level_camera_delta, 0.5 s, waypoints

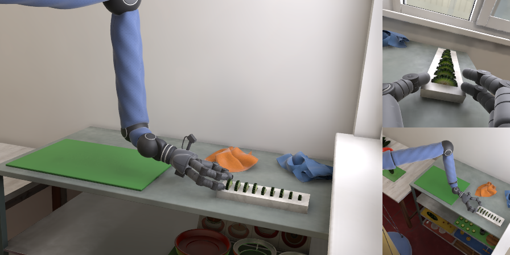R 124 470 1193, 91 25 -33, -30 -15 -94, 60, tips 0 -43 169, 15 40 170, -15 41 170. Base. Camera 515, 1 26 97, 100 -5 0

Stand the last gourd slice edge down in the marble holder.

R490465504501500503508t500495506i500505507m500504507 B500500500
